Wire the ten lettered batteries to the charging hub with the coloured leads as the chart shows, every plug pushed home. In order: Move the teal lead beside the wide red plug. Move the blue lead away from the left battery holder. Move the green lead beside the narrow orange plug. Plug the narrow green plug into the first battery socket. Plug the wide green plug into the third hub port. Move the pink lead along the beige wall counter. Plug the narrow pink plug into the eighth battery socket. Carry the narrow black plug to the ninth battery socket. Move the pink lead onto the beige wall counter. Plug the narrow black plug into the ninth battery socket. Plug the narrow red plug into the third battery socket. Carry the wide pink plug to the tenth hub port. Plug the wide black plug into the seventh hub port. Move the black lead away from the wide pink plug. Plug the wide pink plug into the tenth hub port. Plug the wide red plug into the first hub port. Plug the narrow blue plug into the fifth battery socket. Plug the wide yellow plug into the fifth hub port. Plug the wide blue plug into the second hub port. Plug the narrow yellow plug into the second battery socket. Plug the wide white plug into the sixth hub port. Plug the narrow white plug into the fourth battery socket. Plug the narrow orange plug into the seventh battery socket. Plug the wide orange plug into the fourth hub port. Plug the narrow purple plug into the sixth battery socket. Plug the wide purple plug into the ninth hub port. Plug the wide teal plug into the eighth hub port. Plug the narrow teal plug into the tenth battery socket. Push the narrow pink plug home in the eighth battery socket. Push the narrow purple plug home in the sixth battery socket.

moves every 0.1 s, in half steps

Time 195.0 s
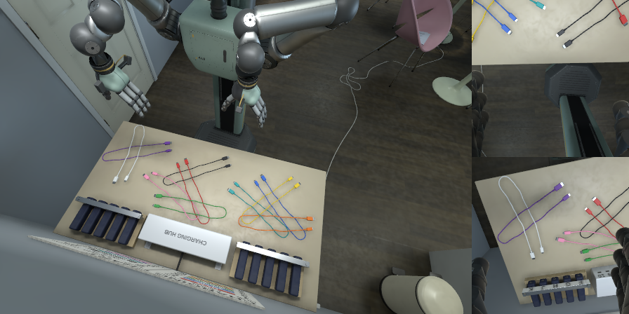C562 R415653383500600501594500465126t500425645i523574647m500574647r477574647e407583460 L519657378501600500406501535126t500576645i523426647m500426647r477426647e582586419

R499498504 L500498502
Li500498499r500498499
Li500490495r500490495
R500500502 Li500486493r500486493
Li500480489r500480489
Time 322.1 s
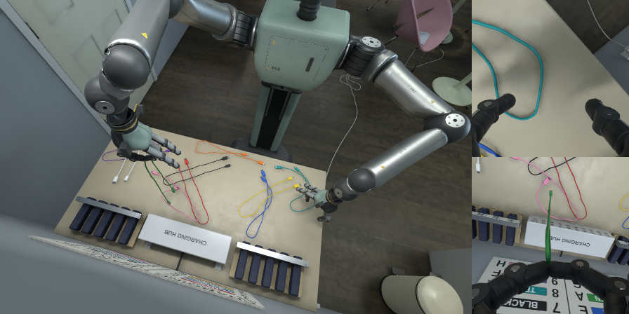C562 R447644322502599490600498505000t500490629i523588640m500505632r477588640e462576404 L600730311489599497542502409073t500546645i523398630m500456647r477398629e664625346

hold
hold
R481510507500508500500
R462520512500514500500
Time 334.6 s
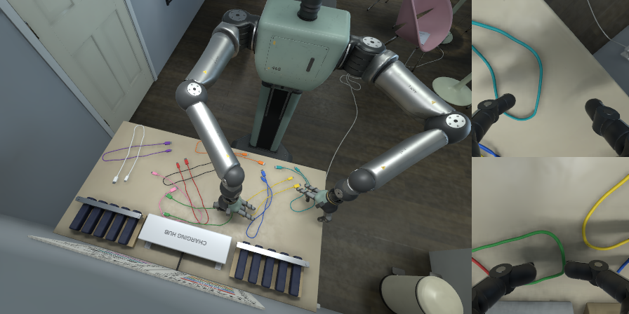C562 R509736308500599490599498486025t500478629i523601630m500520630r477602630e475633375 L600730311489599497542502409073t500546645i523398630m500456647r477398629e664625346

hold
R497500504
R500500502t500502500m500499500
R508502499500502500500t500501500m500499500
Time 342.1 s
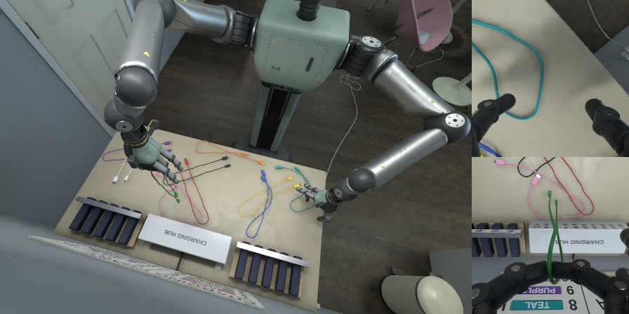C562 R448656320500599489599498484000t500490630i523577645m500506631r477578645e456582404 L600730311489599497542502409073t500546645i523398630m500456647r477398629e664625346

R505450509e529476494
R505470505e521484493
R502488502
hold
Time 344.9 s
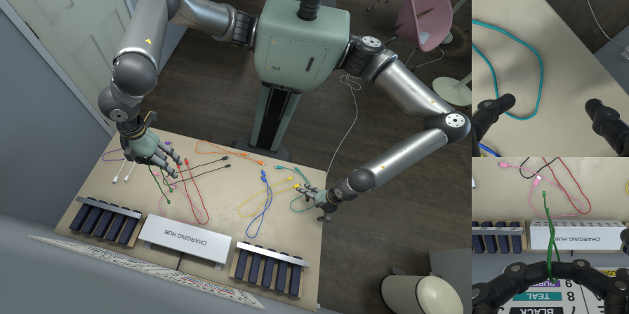C562 R449649321500599489599499484000t500490630i523577645m500506631r477578645e459578404 L600730311489599497542502409073t500546645i523398630m500456647r477398629e664625346

hold
hold
hold
hold
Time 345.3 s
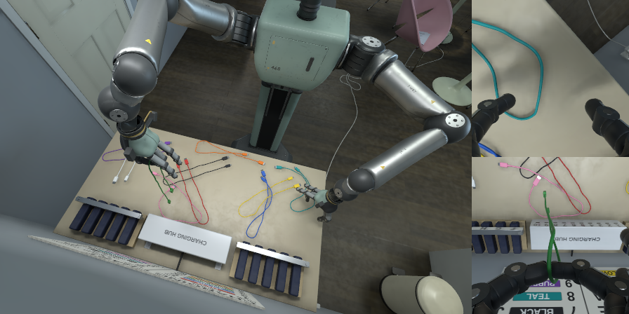C562 R449649321500599489599499484000t500490630i523577645m500506631r477578645e459578404 L600730311489599497542502409073t500546645i523398630m500456647r477398629e664625346

hold
hold
R538500492500480500500
R574500481500460500500
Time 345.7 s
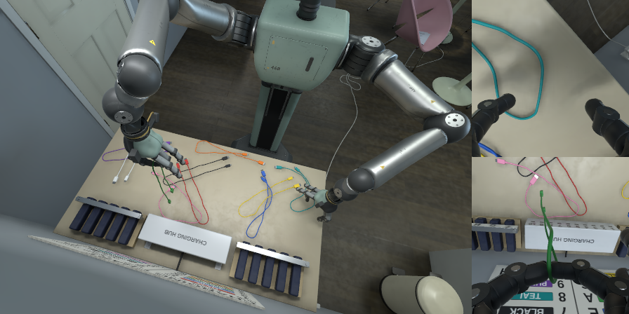C562 R454649319501599489600498495000t500490630i523577645m500506631r477578645e460578404 L599730311490599497542502409073t500546645i523398630m500456647r477398629e664625346

R589500475500452500500
R587502475500452500500
R585502477500452500500
R585502477500452500500
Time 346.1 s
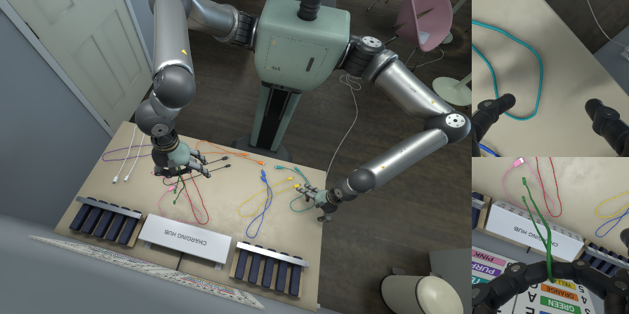C562 R473650313505599491595499531000t500490630i523577645m500506631r477578645e468577398 L600730311490599497542502409073t500546645i523398630m500456647r477398629e664625346

R584502479498450500500e554494468
R582504478498450500500
R582506478500450500500
R578512478500452500500
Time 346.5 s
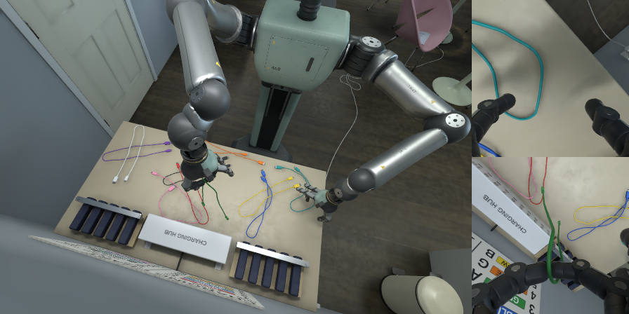C562 R492652308508599493577498564000t500490630i523577645m500506631r477578645e479576392 L600730311489599497542502409073t500546645i523398630m500456647r477398629e664625346

R568528480498456500500
R550542488500464500500
R529550496500476500500e506534473
R512552504498486498500
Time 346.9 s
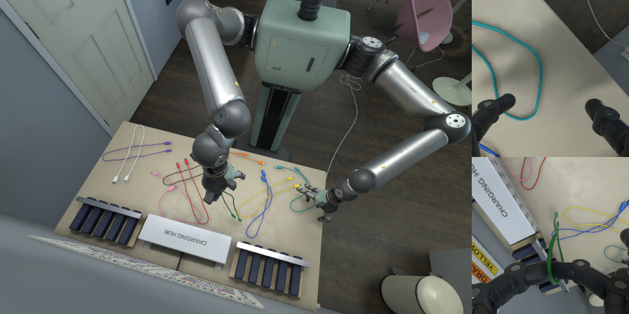C562 R502661305509599495560499580000t500491630i523577645m500506631r477578645e484580386 L600730311489599497542502409073t500546645i523398630m500456647r477398629e664625346

R506552515498492498500
R508544526498494500500
R511540534500494500500
R514538539500494500500
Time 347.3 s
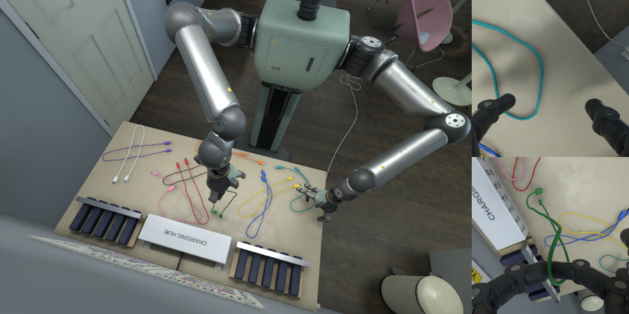C562 R504671310510599495555499583000t500491630i523577645m500506631r477578645e477584387 L600730311489599497542502409073t500546645i523398630m500456647r477398629e664625346

R516542541500494500500
R516546543500494500500
R515546545500496498500
R515548549500496498500
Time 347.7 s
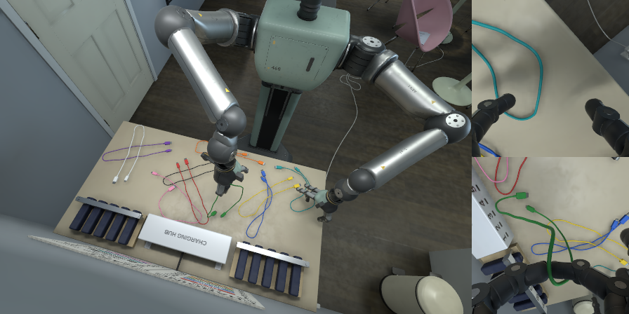C562 R508682319510599496552498585000t500491630i523577645m500506631r477578645e470587389 L600730311489599497542502409073t500546645i523398630m500456647r477398629e664625346

R516550551500494500500
R520552552500494500500
R520554552500496500500
R520554552500496500500e488520498
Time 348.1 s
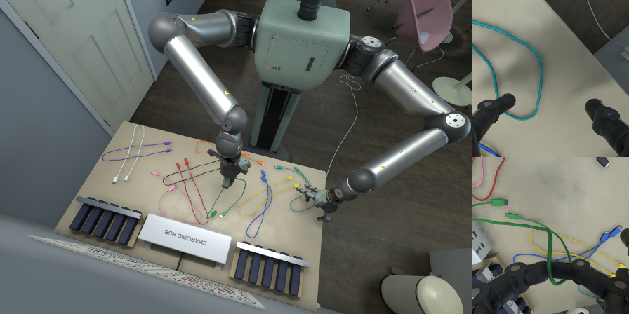C562 R512694330510599496549499587000t500491630i523577645m500506631r477578645e464592390 L600730311489599497542502409073t500546645i523398630m500456647r477398629e664625346

R520556554500496500500
R520556554500496500500
R520558554500496498500
R520560554500496498500
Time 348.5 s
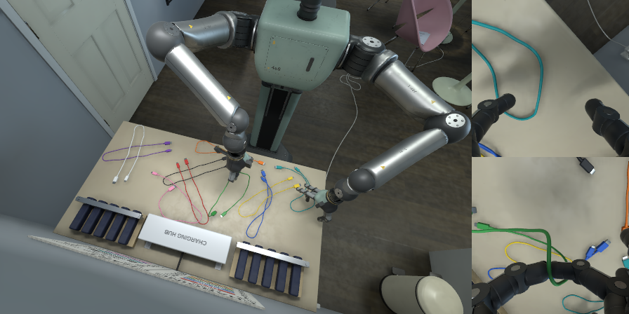C562 R517707341510599496546499589000t500491630i523577645m500506631r477578645e461597390 L600730311489599497542502409073t500546645i523398630m500456647r477398629e664625346

R521560550500496500500
R519560549e504532484
R519560549500498500500e506532485
R519562549500498500500
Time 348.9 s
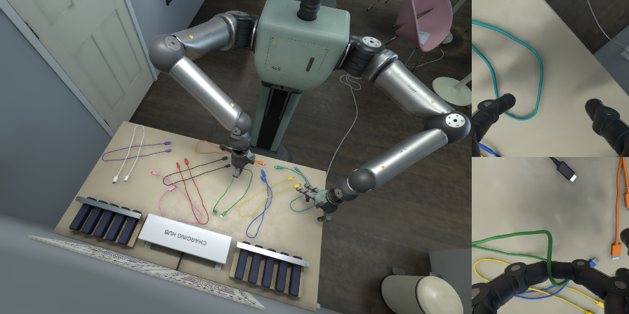C562 R522721352510599497544499590000t500491630i523577645m500506631r477578645e461604387 L600730311489599497542502409073t500546645i523398630m500456647r477398629e664625346

R519560547500498500500
R516558543500498500500e498554488
R514558541500498500500e493564491
R513554534
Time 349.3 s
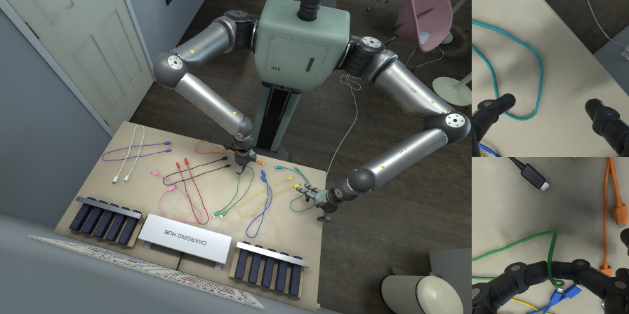C562 R525734361510599497543498590000t500491630i523577645m500506631r477578645e461616384 L600730311489599497542502409073t500546645i523398630m500456647r477398629e664625346

R512548528
R508542524
R504534515
R500532512e498534500
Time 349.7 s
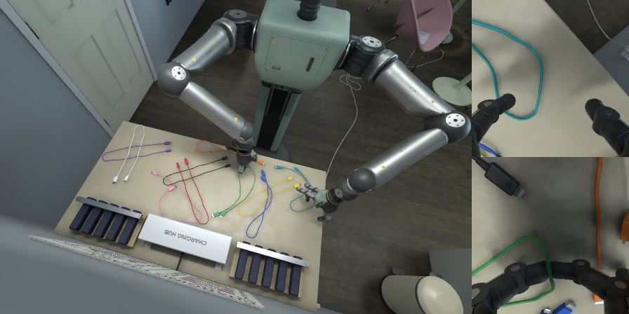C562 R527741365510599499543497590000t500491630i523584641m500506631r477578645e463623382 L600730311489599497542502409073t500546645i523398630m500456647r477398629e664625346

R497526506i500498502e496532499
Ri500497502
hold
Ri500495503
R499508506i500497502m500490495
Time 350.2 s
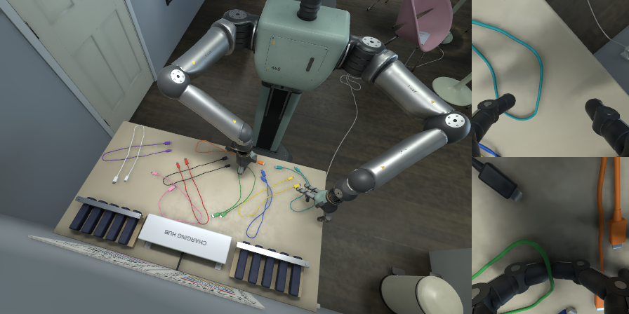C562 R527743364511599500543495590000t500491630i523586641m500506631r477580644e462626383 L600730311489599497542502409073t500546645i523398630m500456647r477398629e664625346

Rt500499503i500500501m500499502r500503498
R499506504t500480513i500506496m500520512r500510495
Rt500467514i500511493m500535514r500519488
R499504504t500467511i500511493m500536511r500515491
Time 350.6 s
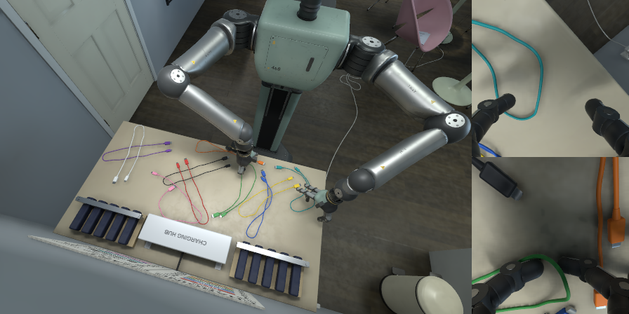C562 R528742364511599498543497590020t500481637i523592637m500518640r477592637e462626383 L600730311489599497542502409073t500546645i523398630m500456647r477398629e664625346

R496506501t500465509i500511492m500536509r500513491
R494512497t500468505i500508494m500534505r500508494
R494516497t500471502m500531503
R494518497m500529501r500502498
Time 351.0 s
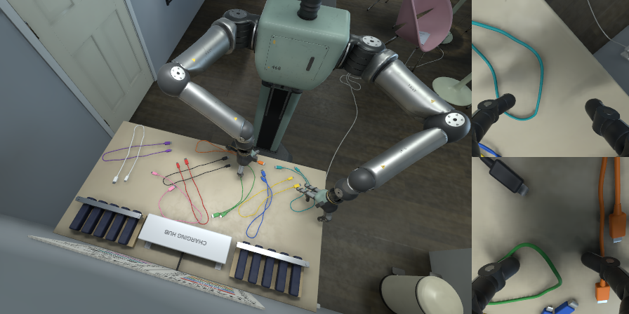C562 R527740363510599496543499590069t500455643i523603629m500542645r477602630e462624383 L600730311489599497542502409073t500546645i523398630m500456647r477398629e664625346

R494518499t500484499m500525500
R496518501t500486499m500512501
R497514504t500497501m500501502
R497510506t500505502m500497502
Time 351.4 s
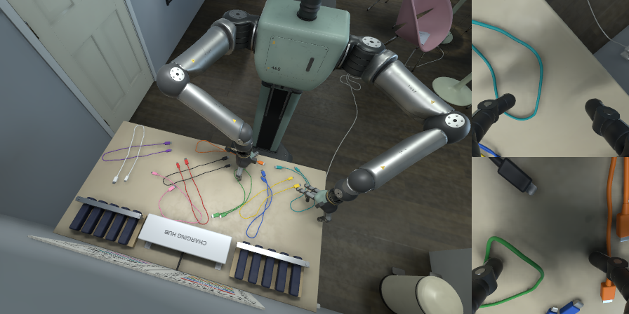C562 R527740362511599498543497590089t500441643i523603629m500547645r477600632e462624383 L600730311489599497542502409073t500546645i523398630m500456647r477398629e664625346

R497506504t500510502
R498502502t500512502m500497501
R497494504t500509501
R497482504
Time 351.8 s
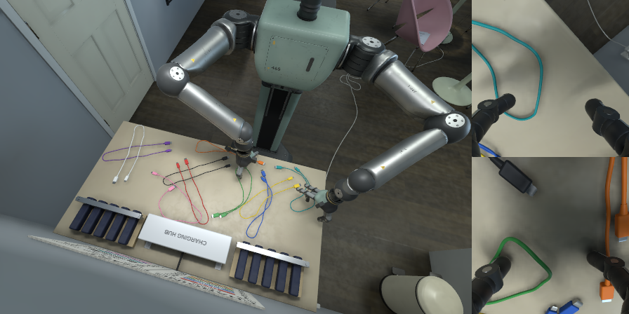C562 R526739362510599497543498590077t500450645i523603629m500545646r477600632e462624383 L600730311489599497542502409073t500546645i523398630m500456647r477398629e664625346

R500466502
R500456502t500502500
R500454502t500502500
R499460504t500503500
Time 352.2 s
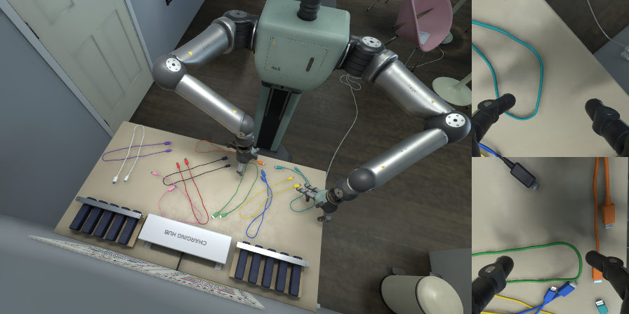C562 R526730362510599497543499590075t500452645i523603629m500544646r477600632e460619384 L600730311489599497542502409073t500546645i523398630m500456647r477398629e664625346

R500476502t500501500m500495500
Rt500504500i500498502m500490499r500500499
Rt500501500i500500499m500501500r500503497
Rt500502500i500499500m500498500r500503498
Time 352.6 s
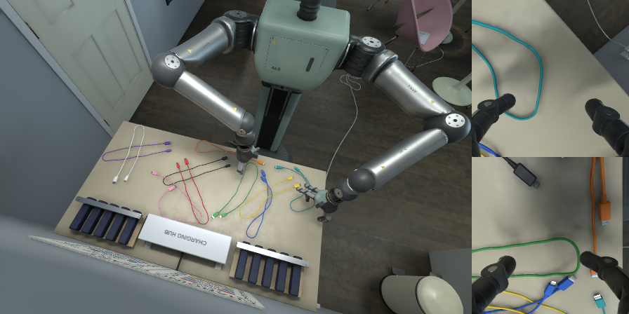C562 R527729362510599497543499590068t500454645i523601631m500540646r477598633e460617385 L600730311489599497542502409073t500546645i523398630m500456647r477398629e664625346

Rt500500501i500501499m500506500
Rt500501500i500504496m500503500r500504496
R498500502t500499500i500504496
Rt500500499i500504496
Ri500503498
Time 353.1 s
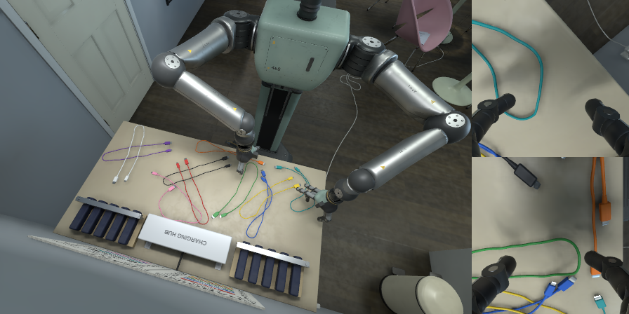C562 R526729362510599497543498590071t500454645i523599632m500543646r477602629e460617385 L600730311489599497542502409073t500546645i523398630m500456647r477398629e664625346

Ri500502498
Ri500504497
Ri500502498
R493486505t500504495m500497495 L493486503t500497497m500503496
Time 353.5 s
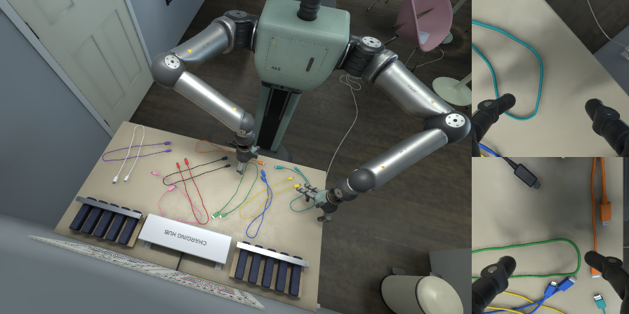C562 R526729362510599497543498590071t500455644i523603629m500543646r477603629e460617385 L600730311489599497542502409073t500546645i523398630m500456647r477398629e664625346

R484464512t500507491m500493491e485472516 L482466501t500493492m500507491
R459456528498504498500t500510487m500491487e459466540 L451462501498500502500t500490487m500510487
R423468551498510498500t500511488m500490488 L411482500497502506500t500489486m500510487
R399480563498514498500t500509491m500490492 L383496498496504510500t500490490m500510492
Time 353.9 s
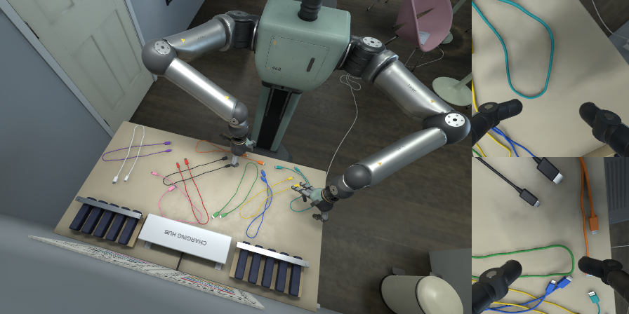C562 R518721367511599496546499589051t500464634i523600631m500533634r477603629e450611394 L590725310487599496541502409052t500537635i523398630m500467635r477398629e659623343

R392486568499518496500t500506495m500490496e400520620 L375504497496504512500t500493494m500510496
R395488567499520496500m500494499e404530639 L379508497496504514500m500510499
R396488569498522498500t500502500m500495500e420528650 L381508498496506516500t500498499m500506499
R399486567496524497500t500504502m500495500e436528666 L383506496495506517500t500498501m500505500
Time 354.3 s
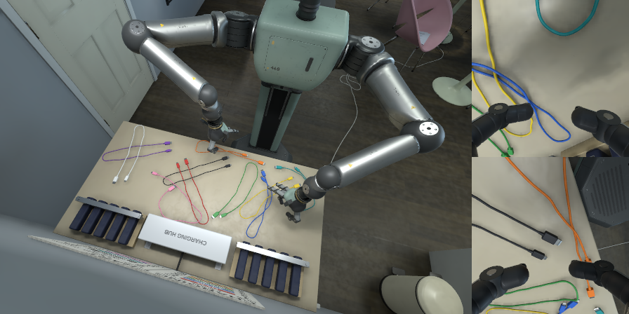C562 R494719382512599492559499581036t500471627i523600631m500524631r477603629e430616425 L562726309478597495538503407034t500529627i523398630m500477631r477398629e642627338

R399486567496526497500t500507502e455534675 L383506496495506517500t500495502
R401488566496528497500t500504500i500502498m500498499r500499501 L385506496496504516500t500497501m500501500
R401490566497528495500t500501500m500499500r500500501 L383508496496504516500t500496499i500501501m500503498r500502502
R401490564496526497500t500502500 L385508496496504516500t500498500i500500499m500500499r500500501e415522499
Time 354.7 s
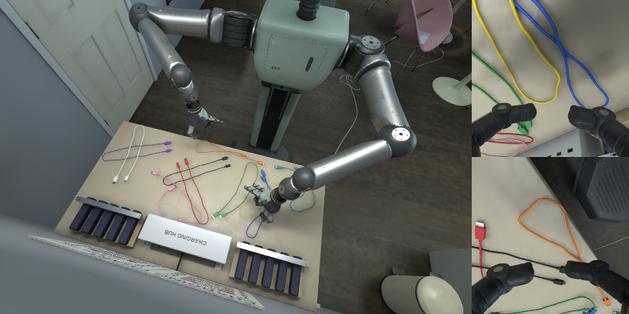C562 R472716396514598486574499568028t500476629i523600632m500521630r477603629e425627466 L536728308467594493534505406028t500526629i523398630m500480630r477398629e626633336

R399488567496526497500t500499500m500498500e537552651 L383508496496504514500t500501500m500501500
R401488568498526498500t500502499i500501499m500494498r500497502e543516626 L391506495496504512500t500499499i500500499m500503499r500501501
R399488567498524500500t500502500i500503497m500500501r500501499e543482602 L401508497t500499500i500497498m500499501r500500499
R397486563496522501500i500504496m500501501r500503497e541462585 L424514496499502506500m500501500r500500499
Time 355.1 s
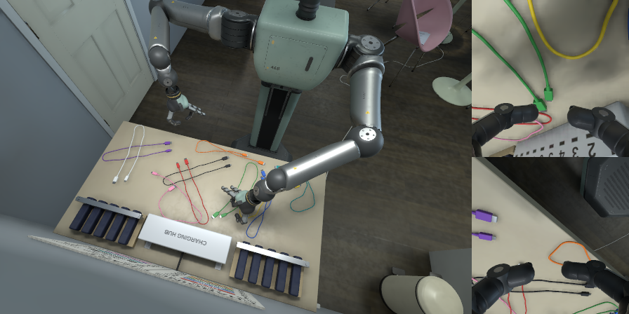C562 R449714411513597481585499553024t500476629i523599633m500517629r477599633e435633497 L511730308459591493531506405025t500525628i523401633m500482630r477399630e605637339

R397486565498520502500i500504496m500503501r500504496e540456567 L456524499t500497501m500498501
R401486564498516500500i500503498r500504496e533454548 L482524499r500499500
R412488557498510500500 L496510499t500498500r500499500
R426490547i500504496 L502502500
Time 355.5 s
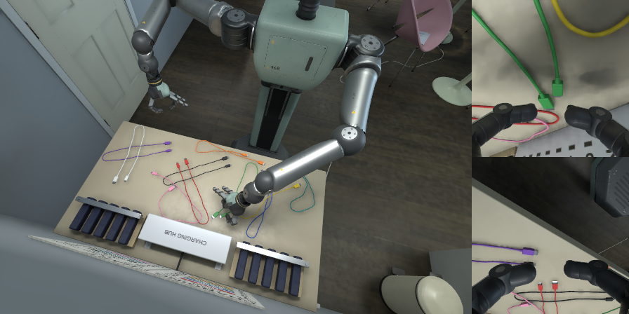C562 R427711425511597478591499542025t500477629i523600631m500520631r477599632e443624509 L504734307458591493530507405025t500522629i523398629m500480630r477397628e598641342

R448492534i500502498
R468494523
R488496510
Lr500498498
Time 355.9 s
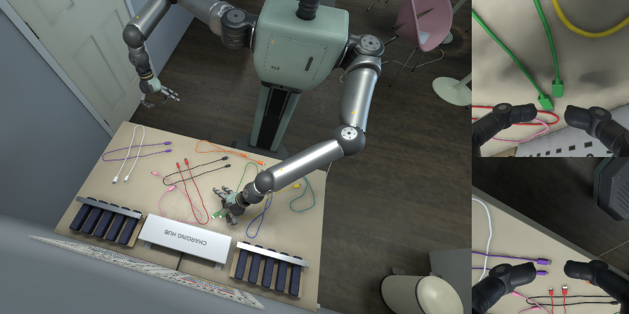C562 R419710430511597478591500542025t500478629i523602629m500520631r477599632e444622510 L504735307458590493530506405025t500522629i523397629m500480630r477399631e598641342

hold
hold
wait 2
R504498501
hold
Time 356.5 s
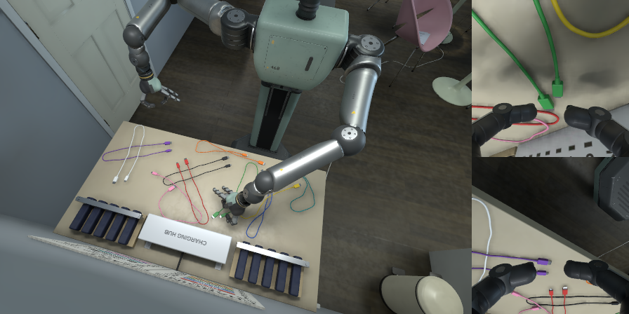C562 R419710430510597478591500542025t500478629i523602629m500520631r477599632e444622510 L504734307458590493530506405024t500522629i523397629m500480630r477399631e598641342

hold
hold
L502510498498500500500
L501522496
L501528496
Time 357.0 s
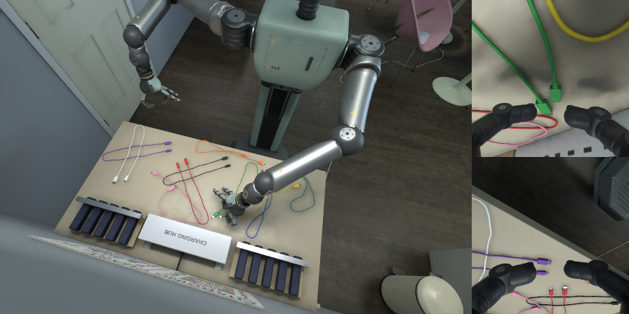C562 R420710429510597478591500542025t500478629i523602629m500520631r477599632e444622510 L504737307458591492530506405024t500522629i523397629m500480630r477399631e597642342

L503528496
L504522499
R504496501 L504512501
L502504502
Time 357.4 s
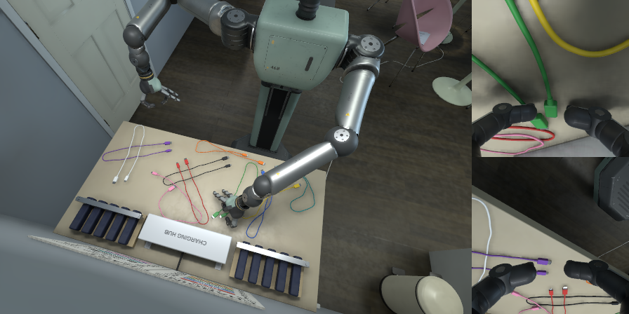C562 R420710429510597478591500542025t500478629i523602629m500520631r477599632e444622510 L504742306458590492530506405024t500522629i523397629m500480630r477399631e595645343

hold
L502498502
hold
Lt500498500m500502500r500498498
L502498502t500495500m500505500
L500498502
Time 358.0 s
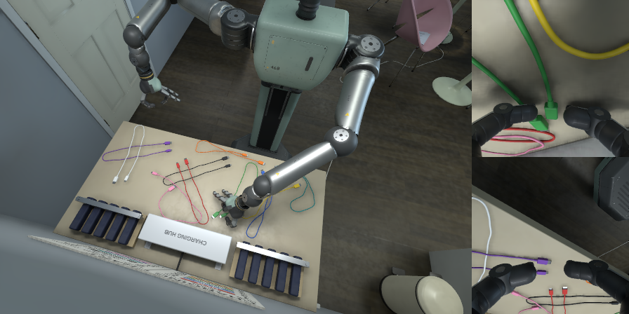C562 R420710429510597478591500542025t500478629i523602629m500520631r477599632e444622510 L504742306458590492530506405022t500521629i523397629m500481630r477399631e595646344

Lt500496500m500505500r500498498
Lt500497500m500505500
Lt500497500m500505500
Lt500497500m500505500
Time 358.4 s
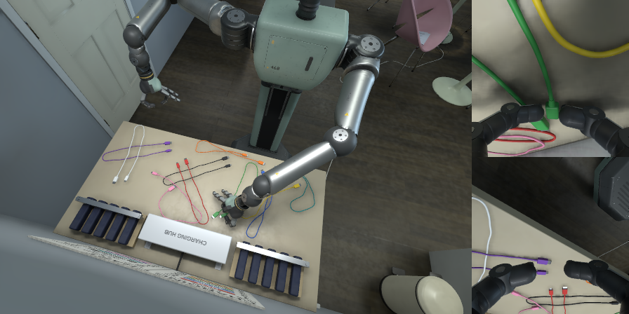C562 R420710429510597478591500542025t500478629i523602629m500520631r477599632e444622510 L503742306458590492530506405012t500517629i523397629m500487630r477400631e595646344

Lt500496500m500505500
Lt500499500m500501500
Lt500495497i500502502m500509495r500499499
Lt500490493i500506505m500517488r500502502
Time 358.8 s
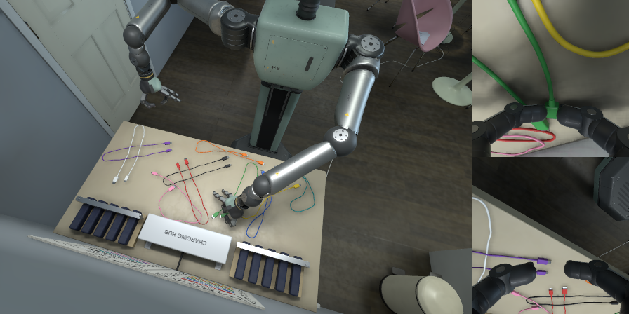C562 R420710429510597478591500542025t500478629i523602629m500520631r477599632e444622510 L503742306458590492530506405007t500515629i523398630m500490630r477400632e595646344

Lt500485489m500524481r500505504
Lt500485489i500506505r500507505
Lt500483488i500506505m500526480r500507505
Lt500482487i500506505m500527479r500507505
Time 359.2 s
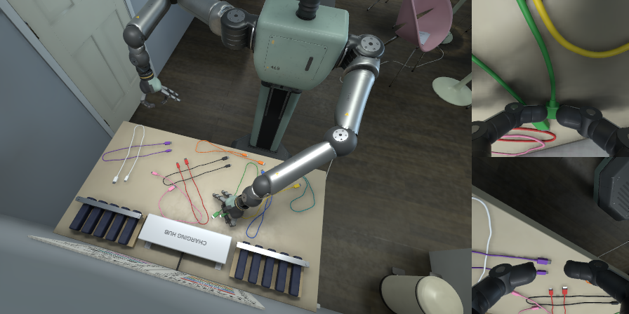C562 R420710429510597478591500542025t500478629i523602629m500520631r477599632e444622510 L503742306458590493530506405007t500514629i523401633m500490630r477408637e595646344

Li500506505r500507504
Li500507505r500507504
L502496500i500508506r500505503
Lr500506503
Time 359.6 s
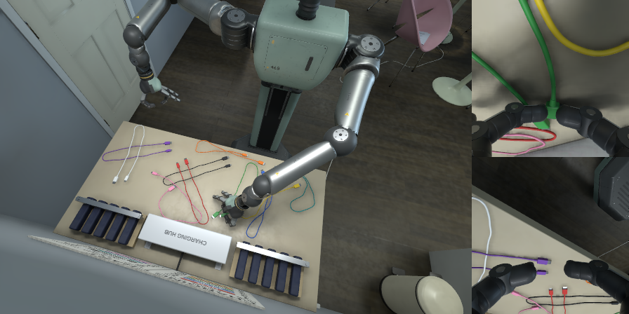C562 R420710429510597478591500542025t500478629i523602629m500520631r477599632e444622510 L503742306458590493530506405007t500514629i523404635m500490630r477415642e595645344

L502496500
hold
L502496500i500507505r500504502
hold
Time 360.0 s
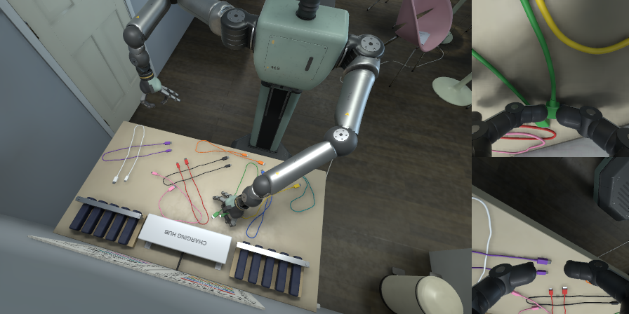C562 R420710429510597478591500542025t500478629i523602629m500520631r477599632e444622510 L503741306458590493530506405007t500514629i523407637m500490630r477420644e595645344

hold
L504498503
hold
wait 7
Li500489491r500487492
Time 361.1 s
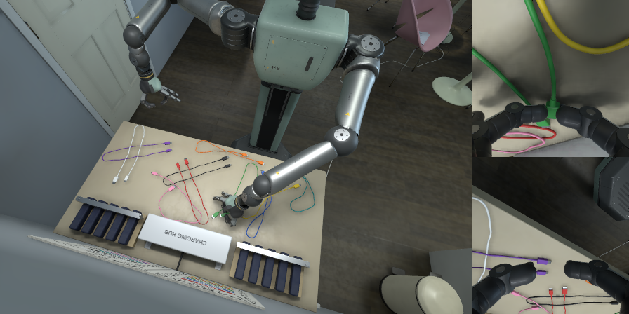C562 R420710429510597478591500542025t500478629i523602629m500520631r477599632e444622510 L503741306458590493530506405007t500514629i523408638m500490630r477422645e595645343

Li500485487r500483490
Lr500483489
Li500493493r500485489
Li500500499r500489491
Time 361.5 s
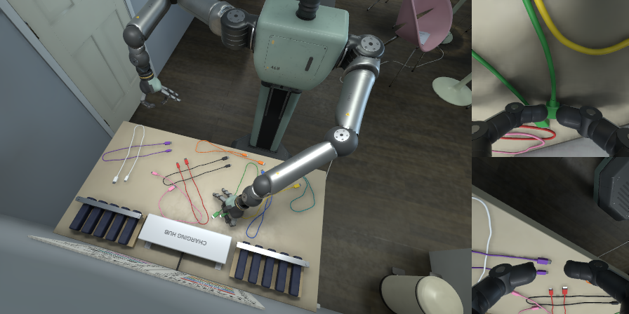C562 R420710429510597478591500542025t500478629i523602629m500520631r477599632e444622510 L503741306458591492530506405007t500514629i523394626m500490630r477404634e595645343

Li500503503
hold
hold
hold
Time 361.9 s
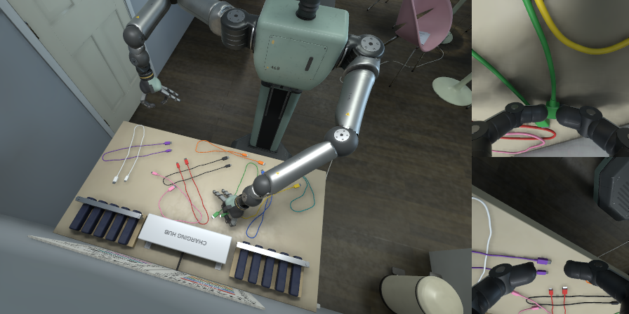C562 R420710429510597478591500542025t500478629i523602629m500520631r477599632e444622510 L503741306458590492530506405007t500514629i523398629m500490630r477397628e595645343

L502468502
L502432502500498500500
L504398499500492500500
L508380499500484500500
